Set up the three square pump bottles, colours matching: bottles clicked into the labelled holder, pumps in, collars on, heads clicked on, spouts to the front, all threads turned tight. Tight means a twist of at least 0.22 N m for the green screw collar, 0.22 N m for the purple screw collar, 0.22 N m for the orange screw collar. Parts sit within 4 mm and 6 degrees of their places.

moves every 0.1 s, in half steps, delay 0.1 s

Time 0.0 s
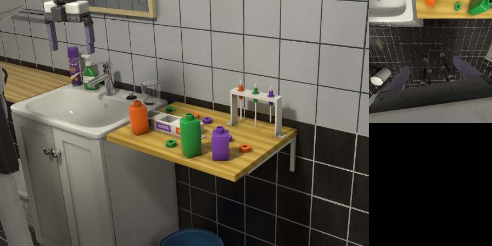C522 R423581578500600500590500456110e336551578

hold
B504499500
B515498500
B530496500
B544495500
B555493500
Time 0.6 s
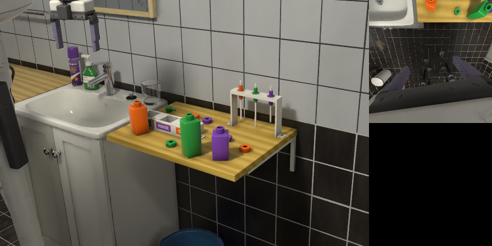C522 R427580584500600500590500456110e339551582

B561492500
B564492500
B562493500
B556493500
B546494500
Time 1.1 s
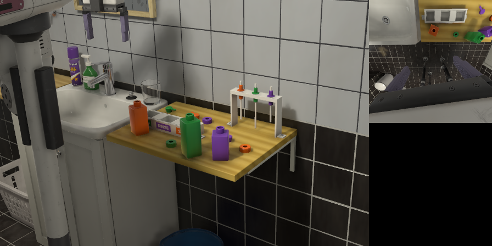C522 R445581613500600500590500456110e359551612

B532496500
B517498500
hold
hold
hold
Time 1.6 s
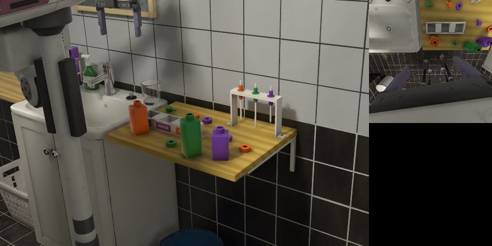C522 R450580620500600500590500456110e364551620

hold
hold
hold
R503514501500506500460
R507532501500514500460
R512562501500526500460
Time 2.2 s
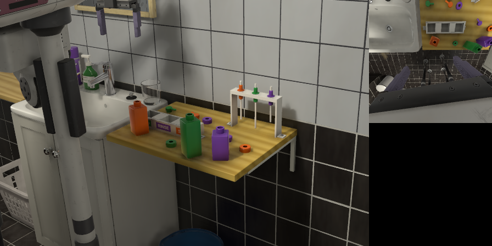C522 R450582620500600500589500454110e364553621

R517588503500536500500
R521614503500548500500e512568539
R526626503500554500465
R525628501500552500500
R522620500500546500500
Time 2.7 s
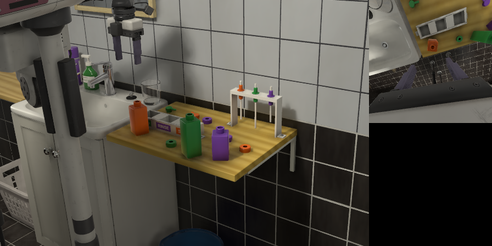C522 R455604621500600500569500428070e366566629

R516600501502534499500
R510576502502522499500
R505548502500510500500
R503528501500504500500
R500512500
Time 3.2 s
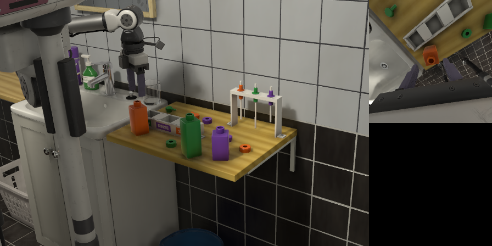C522 R458628621500600500547500412062e369581634

hold
hold
hold
R496502497
R494506496500498500500
R496518495
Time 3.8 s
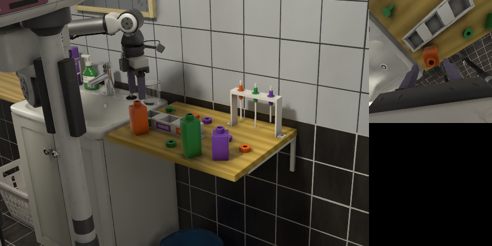C522 R458629621500600500547500412062e369581634

R499532498
R500546500
R500554500
R500554500
R500550500500500500460
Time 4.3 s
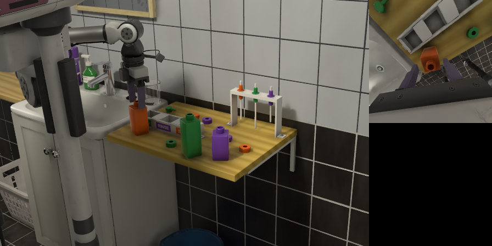C522 R458638620500600500548500412062e368586634

R500532500500500500460
R500516500499500498460
R500504500500500500460
R498502501500500500460
R500502500500500500490
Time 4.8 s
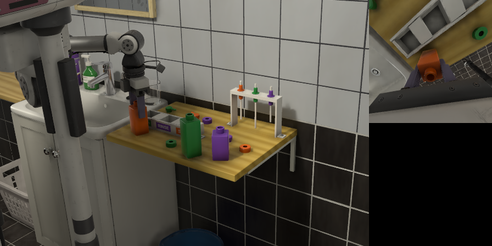C522 R458645620500600500548500412044e367589634

R500502500500500500490
R500502500500500500490
hold
hold
hold
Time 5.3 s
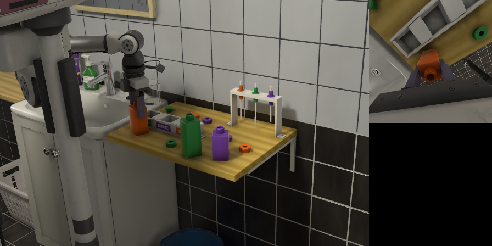C522 R458645620501600500548499412044e367590634

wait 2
R500488500500498500500
R503472496500496500500
R515454489500490500500
R534446477500484500500
R561446465500478500500
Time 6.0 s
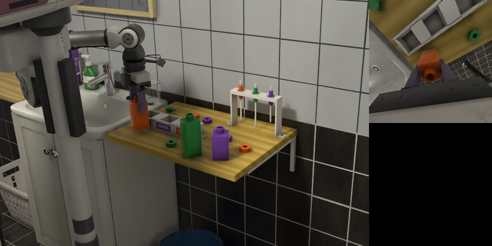C522 R459639619501600500552500415044e368587634

R583454456500474500500
R607464460500472500500
R619474470500472500500
R617484486500476500500
R604494499502478499500
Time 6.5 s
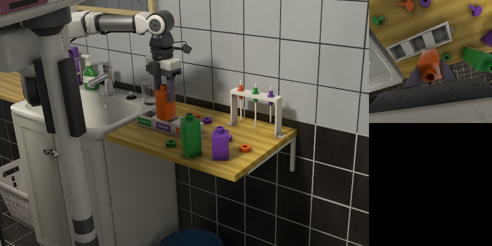C522 R486629610499600500571500430044e401575642

R579508507501484497500
R553518508501490497500
R523520507
R508516503500498500500
R501510502
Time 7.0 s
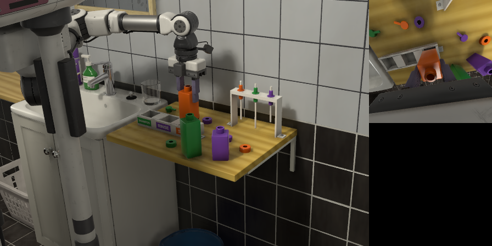C522 R498632611500600500577500436045e412576642

hold
hold
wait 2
R497506499
R497514499
R498524501
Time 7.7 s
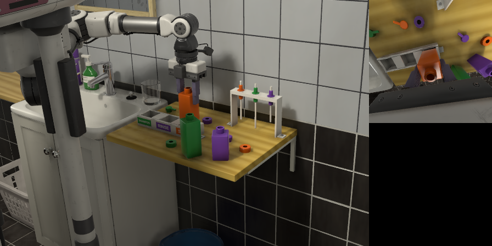C522 R498633611500600500577500436045e412576642

R500528500
R500530500
R500530500
R500530500
R500532500
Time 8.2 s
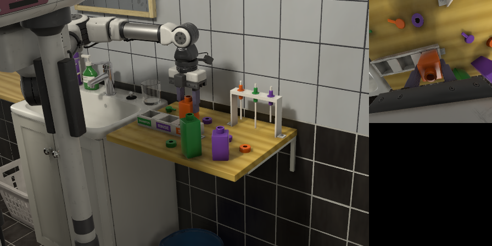C522 R498641611500600500577500436045e412579642

R500530500
R500528500
R500532500
R500536500
hold
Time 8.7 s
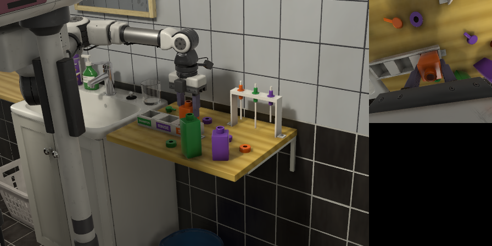C522 R498644611500600501577500436045e413581643

R500536500500500500500
hold
hold
R500526500
R500516500
R500506500
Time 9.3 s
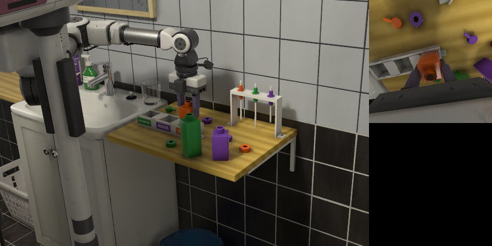C522 R498644611500600500577500436045e412582643

R500498500
hold
R500496500
hold
hold
R500500500
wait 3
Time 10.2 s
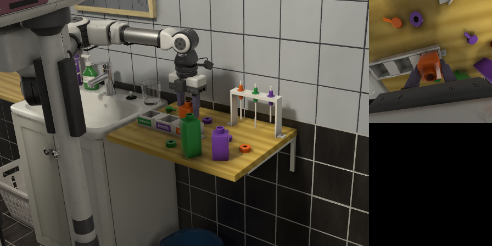C522 R498644611500600500577500436045e412581643

R500500500500500500516
hold
hold
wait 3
R500494500
R500482500
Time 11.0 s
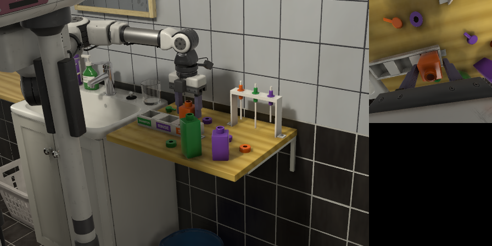C522 R498644611500600500577500436061e412581643

R500464500
R499444498500502500500
R504434489500506500500
R513436472500518500500
R526450448500536500500
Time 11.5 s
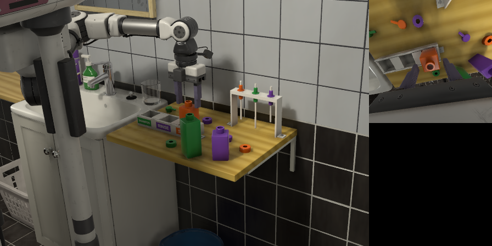C522 R498632610501600500575500434061e413575642

R540472421500556500500
R551490398501570502500
R560500383501580502500
R562506382500580500500
R557512391498576501500
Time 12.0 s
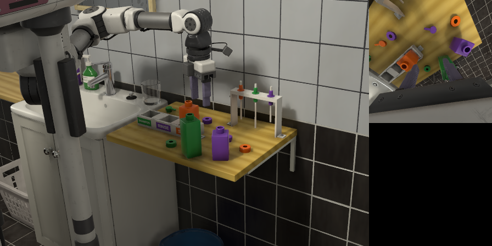C522 R510627587500600501529501404061e437574637

R545518408498564501500
R533524434500546500500
R521526459499528498500
R511524481499512498500
R504518494
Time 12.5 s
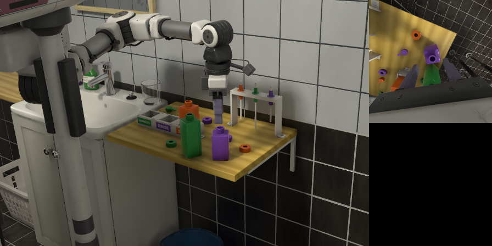C522 R519632569500600500486500401061e452578631

hold
R498502501500500500500
hold
hold
R500514500
R497528499500498500500
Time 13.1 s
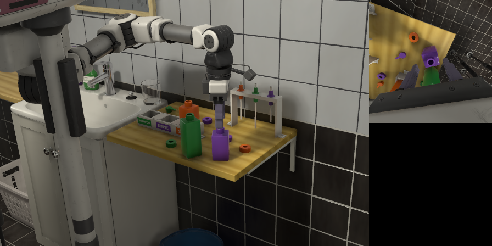C522 R519634568500600500486500401061e452579631

R497546499
R498552501
R500554500
R500548500500500500460
R500532500499500498460
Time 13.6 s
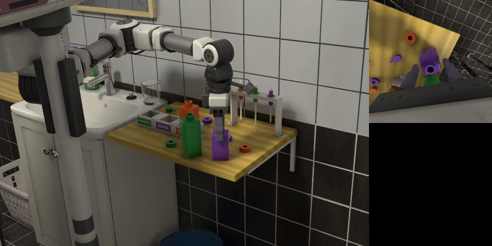C522 R518644568500600500487500401061e453584631

R500516500499500498460
hold
R500500500500500500460
R502500499500500500490
R502500499500500500490
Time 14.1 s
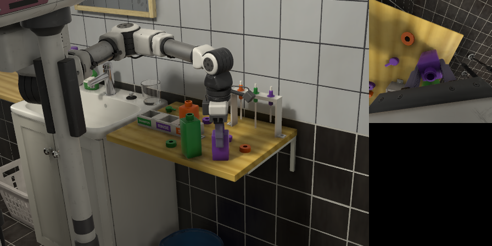C522 R518649568501600500487500401044e452586632

R500500500500500500490
hold
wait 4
R499488503
R498474510500496500500
R492454526500488500500
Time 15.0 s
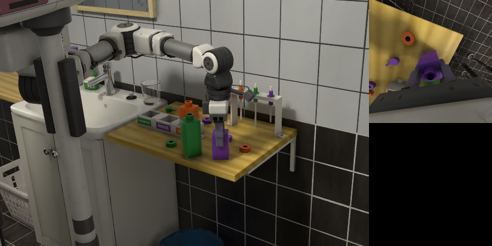C522 R518647569501600500487500401044e452586632

R486438544500480500500
R476426567500470500500
R469420583500462500500
R460420594501458502500
R453422597501456502500
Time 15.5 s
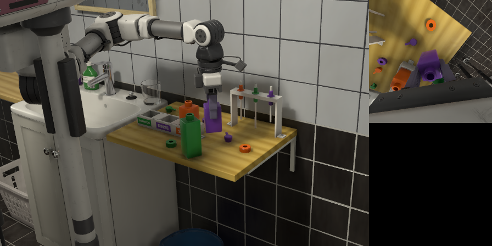C522 R513630584501600500511500401044e441578636

R446428596500452500500
R439440595500450500500
R429460593500448500500
R423484590501448502500
R420514584500450500500
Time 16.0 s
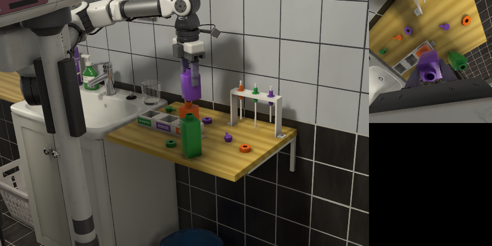C522 R496616610501600500555500417044e411570641

R424540574500456500500
R436564557500464500500
R454574539501474502500
R473570522501486502500
R487556510500494500500
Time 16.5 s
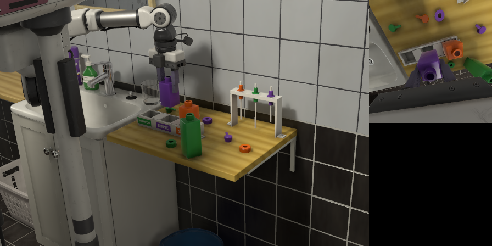C522 R482630623500600500576500435044e393577641

R495538504
R498522501
R500510500
hold
hold
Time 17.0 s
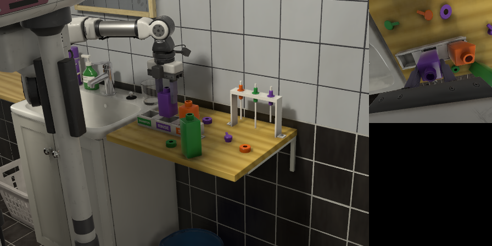C522 R481636624501600500577499436045e391580641

hold
R500506500
R500514500
R500522500
R502528499
R500530500
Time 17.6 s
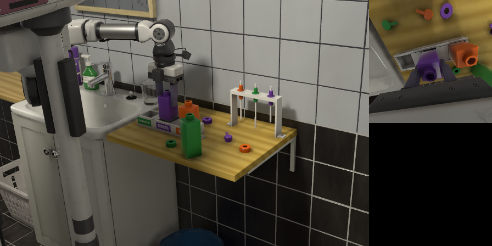C522 R482640624501600500577499436045e392582641

R500530500
R500530500
R500530500
R500530500
R500530500
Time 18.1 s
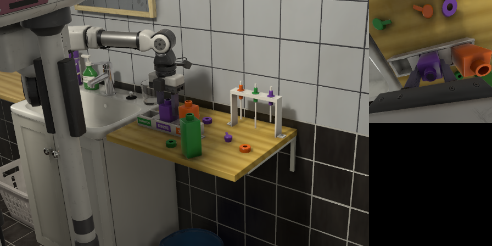C522 R482647624501600500577499436045e392585642

R500530500
R500534500
R500536500
hold
hold
R499526498
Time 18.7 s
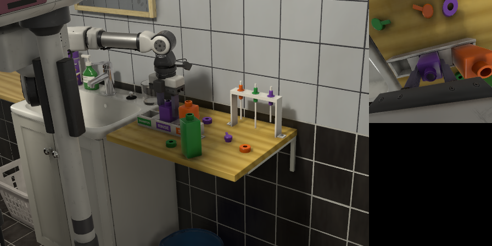C522 R482647624501600500577500436045e392586642

R499516498
R499506498
R499498498
R499496498
hold
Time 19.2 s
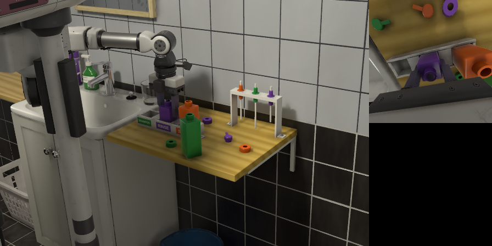C522 R482647624501600500577500436045e392585642

hold
R500498500500500500500
hold
hold
hold
R500500500500500500516
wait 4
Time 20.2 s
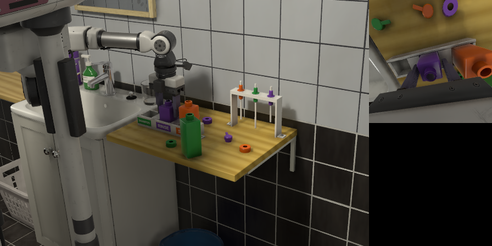C522 R482647624501600500577500436061e392585642

hold
R500496500
R499484498
R499468498
R499450498
R502438495500502500500
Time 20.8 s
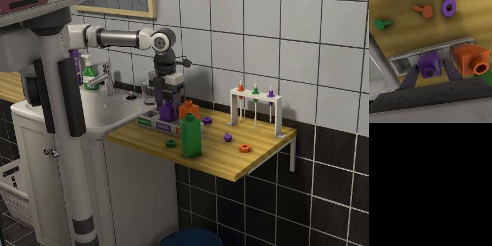C522 R482643623501600500577500436061e392582641

R507434481500506500500
R514438460499510503500
R523448436499518503500
R530460415500524500500
R537470396500530500500
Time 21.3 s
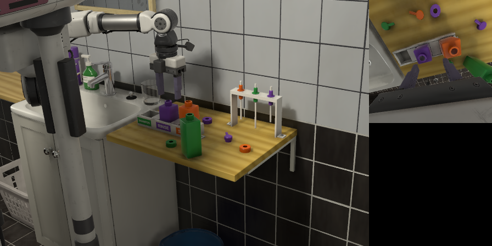C522 R485628614500600500570500429061e400574641

R542476387500532500500
R544478382500532500500
R540482388498532501500
R534490400498528501500
R529500420499522498500
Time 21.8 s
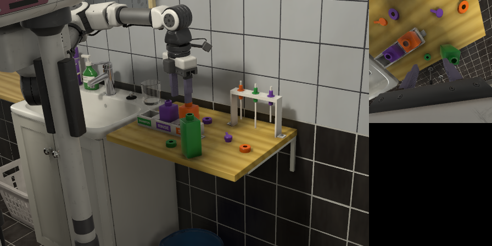C522 R495622586500600500548501413061e424569639

R520512444499516498500
R511516468
R505518487498504501500
R501514497
hold
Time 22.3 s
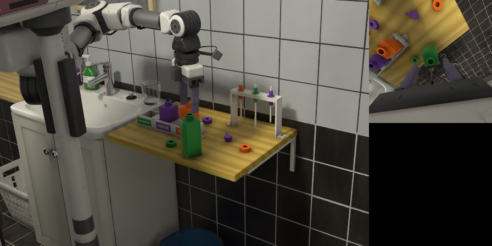C522 R498625576500600500540500408061e431570637

hold
R500500500
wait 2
R500512500
R500526500
R500542500
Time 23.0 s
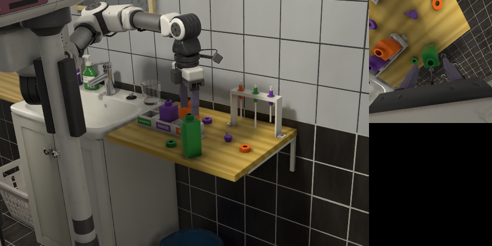C522 R498627576500600500540500408061e431571638

R500550500
R500554500
R500550500500500500460
R500536500500500500460
R500518500500500500460
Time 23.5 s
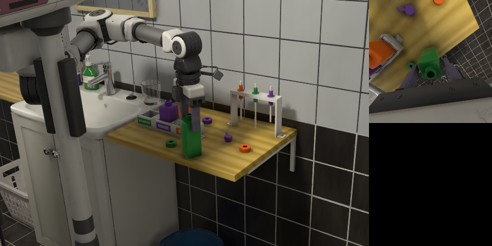C522 R498640576500600500540500408061e432577639

R500506500
R500502500500500500460
R500502500500500500490
R500502500500500500490
R500502500500500500490
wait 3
R499490503
R494478507500498500500
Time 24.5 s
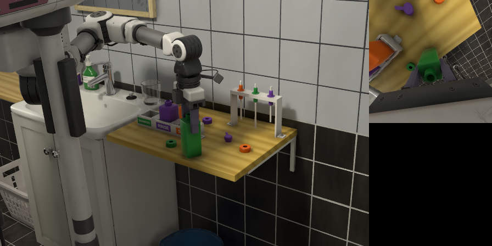C522 R498641576500600500540500408044e432577639

R488458521500494500500
R480442538500490500500
R470430558500484500500
R460426574500482500500
R452426585500480500500
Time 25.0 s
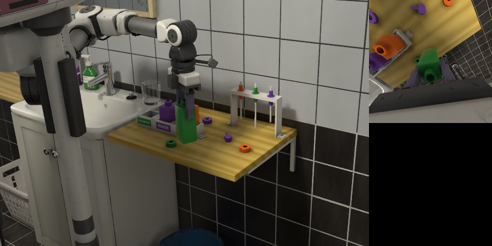C522 R495630583500600500546500411044e423573640

R450430590500480500500
R448438596501478502500
R446450601501478502500
R443466604501480502500
R442484607500480500500
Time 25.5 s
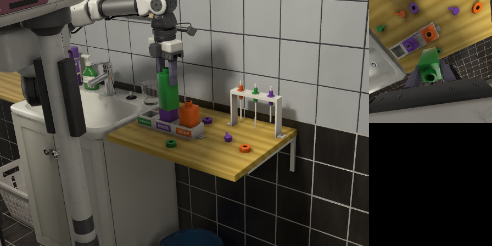C522 R481612609500600500562500422044e394569639

R445508604500480500500e418502481
R449528597500480500500e424490476
R457548582503482501500e440502482
R466560565503484501500e456524492
R478564542500490500500e475532499
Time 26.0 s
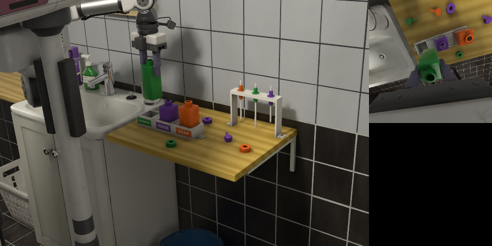C522 R468618633500600500574500433044e377572635

R489554523500494500500
R495536509
R499520503
R500508500
hold
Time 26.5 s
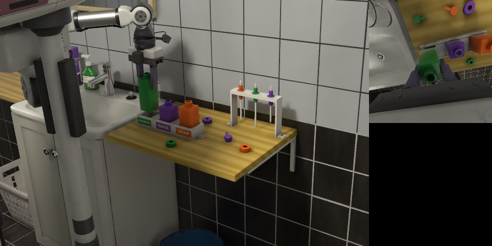C522 R466628637500600500577500436045e375576635

hold
hold
R500506500
R500514500
R500524500
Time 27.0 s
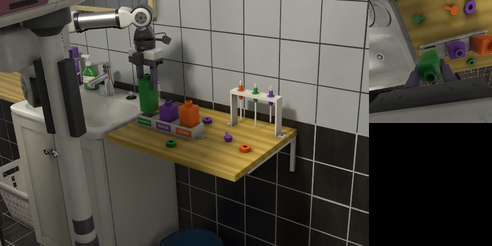C522 R466629637500600500577500436045e375576636

R502528499
R502530499
R500530500
R500530500
R500530500
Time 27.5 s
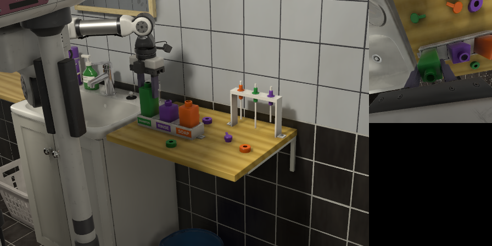C522 R466637637500600500577500436045e375580636

R500530500
R500528500
R500532500
R500536500
hold
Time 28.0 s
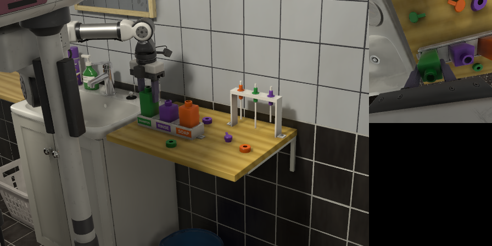C522 R466639637500600500577500436046e375581637

R499536498
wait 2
R501526497
R501516497
R501508497
R499498498
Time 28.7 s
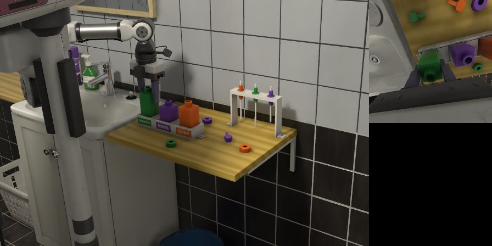C522 R466640637500600500577500436045e375581637

hold
R501496497
hold
hold
R500500500500500500500
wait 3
R500500500500500500516
hold
hold
